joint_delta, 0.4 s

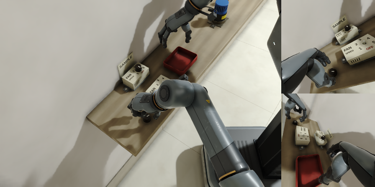R joints 87 109 -93 138 -111 47 -128, 423 -222 103, 0 -1 -100, 99 14 0, 74, tips 17 1 124, 28 92 125, 6 92 125, -13 40 67. L joints 43 55 -57 124 36 -69 53, 537 69 44, 0 0 -100, -92 39 0, 47, tips 17 -14 123, 26 -77 124, 6 -78 124, -13 -40 66. Torso joints 621. Base. Camera 476 476 737, 10 -58 -81, -99 -4 -9

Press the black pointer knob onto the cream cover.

R500500500500500500500499t500500500i500500500m500499500r500500500 L488495491491481513501488t500494500i500507500m500507500r500500499 B500500500
